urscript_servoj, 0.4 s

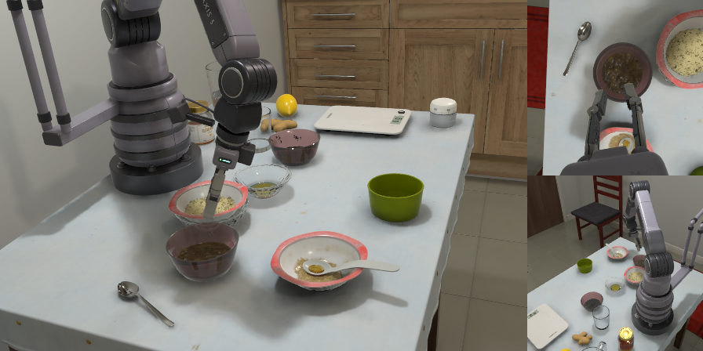R joints 37 52 95 -21 50 -42, 313 -301 132, -36 -8 -93, -36 93 6, 25. Camera 707 -940 524, -39 82 -43, 92 39 -8
servoj([0.6376, 0.9126, 1.6592, -0.3741, 0.8642, -0.7338])
rq_move(186)

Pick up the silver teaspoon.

servoj([0.8234, 1.0251, 1.4575, -0.2804, 0.9703, -0.5577])
